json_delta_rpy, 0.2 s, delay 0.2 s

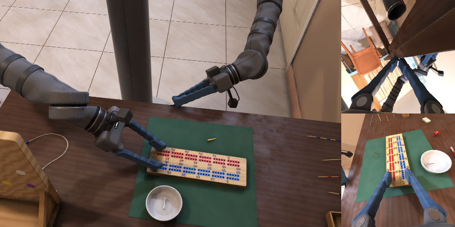R 613 -17 35, 29 72 -63, 93 -37 0, 39. L 428 84 9, 14 -95 -29, 81 -6 59, 3. Camera 1011 -86 715, -60 15 -78, 22 97 2

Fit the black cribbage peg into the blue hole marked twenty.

{"left": {"position": {"x": 2.9, "y": -1.1, "z": 10.5}, "grip": 0.00}}
